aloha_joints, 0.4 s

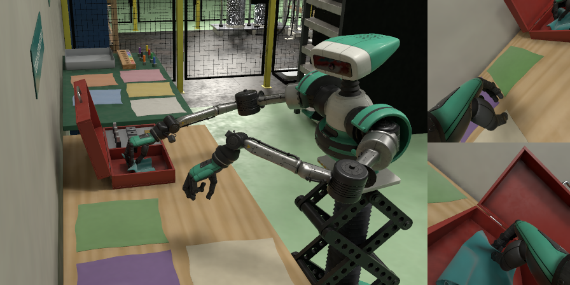R joints 78 40 -76 48 -111 21 -170, 775 -346 45, 38 2 -92, 92 7 38, 1, tips 15 31 124, 24 47 125, 6 47 125, -10 43 56, -22 42 51. L joints 89 45 -74 92 66 -67 32, 620 148 156, 0 -1 -100, -96 29 0, 31, tips 15 -24 124, 24 -70 125, 6 -70 125, -10 -40 66, -21 -39 60. Torso joints 229. Base. Camera 978 1469 951, -26 -87 -41, -96 28 2
[1.559, 0.779, -1.293, 1.605, 1.144, -1.174, 0.551, 0.32, 0.015, -0.024, 0.124, 0.024, -0.070, 0.125, 0.006, -0.070, 0.125, -0.010, -0.040, 0.066, -0.021, -0.039, 0.060, 1.358, 0.690, -1.322, 0.837, -1.944, 0.369, -2.968, 0.01, 0.015, 0.031, 0.124, 0.024, 0.047, 0.125, 0.006, 0.047, 0.125, -0.010, 0.043, 0.056, -0.022, 0.042, 0.051, 0.229, 0.000, 0.000, 0.000]

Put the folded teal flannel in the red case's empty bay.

[1.559, 0.779, -1.293, 1.604, 1.145, -1.174, 0.550, 0.32, 0.015, -0.024, 0.124, 0.023, -0.070, 0.125, 0.006, -0.070, 0.125, -0.010, -0.040, 0.066, -0.021, -0.039, 0.059, 1.342, 0.672, -1.326, 0.810, -1.970, 0.335, -2.945, 0.00, 0.019, 0.066, 0.109, 0.018, 0.031, 0.117, 0.004, 0.031, 0.115, -0.010, 0.043, 0.055, -0.021, 0.042, 0.051, 0.229, 0.000, 0.000, 0.000]
